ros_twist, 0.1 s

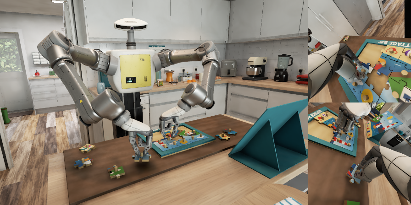R 674 -224 64, 0 0 -100, 31 95 0, 0, tips 17 38 135, 17 62 136, 7 48 73, -10 45 65. L 577 -42 57, -2 -3 -100, 50 86 -3, 12, tips 15 -31 134, 16 -70 135, 7 -48 77, -11 -44 70. Base. Camera 1256 -472 412, -86 45 -24, 47 88 -3

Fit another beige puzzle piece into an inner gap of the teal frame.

right_twist: {linear: {x: -0.043, y: 0.096, z: 0.078}, angular: {x: 0.00, y: 0.00, z: 0.16}}
right_gripper: {position: 0.000}
right_thumb: {thumb_x: 0.000, thumb_y: 0.000, thumb_z: 0.000}
right_index: {index_x: 0.000, index_y: 0.000, index_z: 0.000}
right_middle: {middle_x: 0.000, middle_y: 0.000, middle_z: 0.000}
right_ring: {ring_x: 0.000, ring_y: 0.000, ring_z: 0.000}
left_twist: {linear: {x: 0.013, y: 0.097, z: 0.061}, angular: {x: 0.02, y: 0.07, z: 0.18}}
left_gripper: {position: 0.012}
left_thumb: {thumb_x: 0.000, thumb_y: 0.000, thumb_z: 0.000}
left_index: {index_x: 0.000, index_y: 0.000, index_z: 0.000}
left_middle: {middle_x: 0.000, middle_y: -0.004, middle_z: 0.015}
left_ring: {ring_x: 0.000, ring_y: 0.000, ring_z: 0.000}
cmd_vel: {linear: {x: 0.000, y: 0.000}, angular: {z: 0.00}}
